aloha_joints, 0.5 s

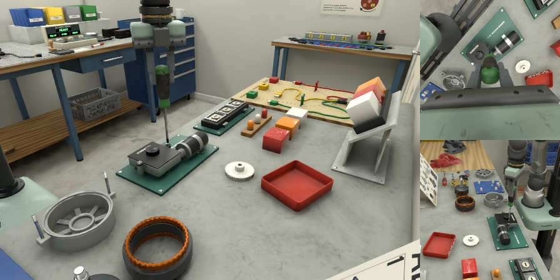R joints -59 17 -5 72 2 90 91, 328 420 227, 0 0 -100, 59 81 0, 31. Torso joints 365. Base. Camera 784 -44 415, -50 72 -48, 82 57 0
[-1.033, 0.304, -0.088, 1.261, 0.027, 1.575, 1.580, 0.28, 0.365, 0.000, 0.000, 0.000]

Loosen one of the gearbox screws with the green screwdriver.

[-0.903, 0.298, 0.085, 1.274, -0.022, 1.570, 0.459, 0.20, 0.365, 0.000, 0.000, 0.000]
